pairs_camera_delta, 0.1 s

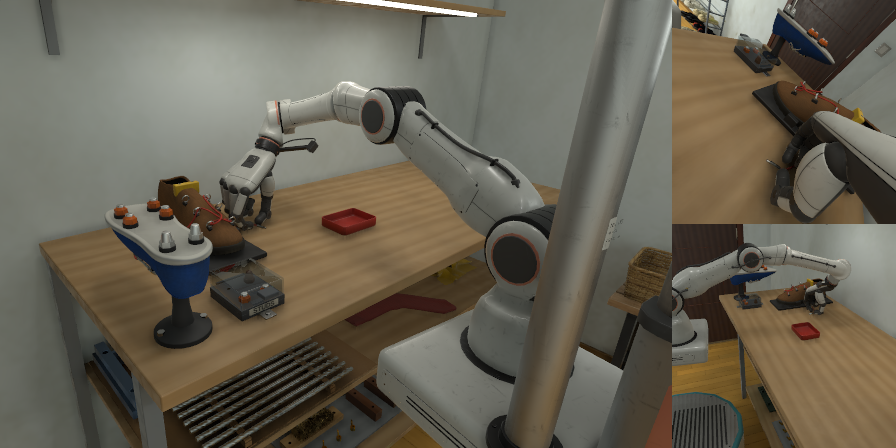R -208 10 1151, -5 93 37, -54 29 -79, 2, tips 24 49 154, 26 84 155, 9 62 104, -14 57 92, -30 56 84. Base. Camera 445, 4 -93 -37

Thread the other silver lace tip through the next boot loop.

position x=+5 y=-1 z=-1 rotation rx=+0.1 ry=+0.0 rz=-0.1 grip=-2 thumb thumb_x=+0 thumb_y=+3 thumb_z=-1 index index_x=+0 index_y=-1 index_z=+0 middle middle_x=+0 middle_y=+0 middle_z=-5 ring ring_x=+0 ring_y=+0 ring_z=-3 little little_x=+1 little_y=+1 little_z=-4 | base forward=+0 left=+0 turn_left=+0.0
